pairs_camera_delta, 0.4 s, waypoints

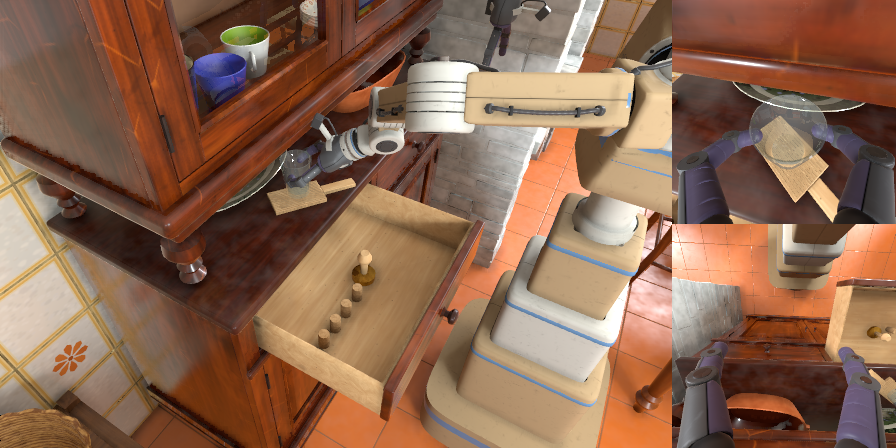R 357 -366 1086, 0 71 70, -51 60 -61, 126, tips 0 -74 146, 0 74 147. L -92 -114 1022, -79 25 57, 27 -68 68, 53, tips 0 39 136, 0 -30 130. Camera 885, 0 -71 -70

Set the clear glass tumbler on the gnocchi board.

R: position x=+0 y=+0 z=-1 rotation rx=+0.0 ry=-0.1 rz=+0.1 | L: position x=+0 y=+1 z=+1 rotation rx=-0.3 ry=-0.2 rz=-0.7 grip=-14 thumb thumb_x=+0 thumb_y=-14 thumb_z=-4 index index_x=+0 index_y=+17 index_z=-7
